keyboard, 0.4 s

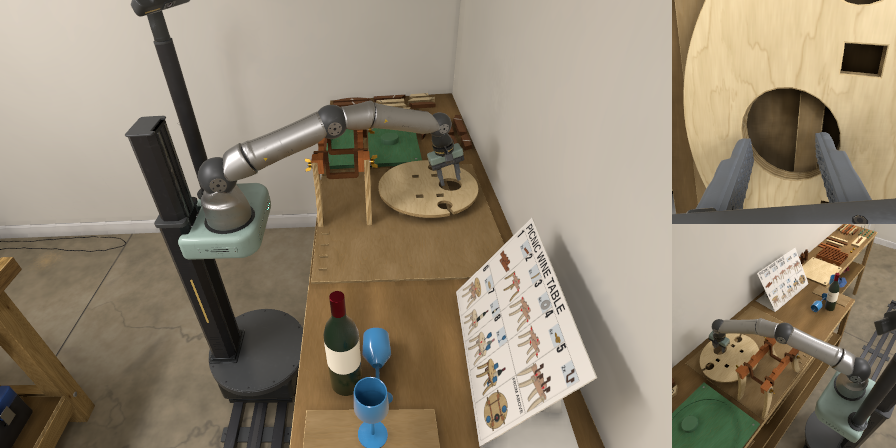R 337 871 1318, 24 97 3, -96 24 -11, 47. Base. Camera 929, -5 62 78, 100 8 0

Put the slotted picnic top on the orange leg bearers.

> a11 f8 w1
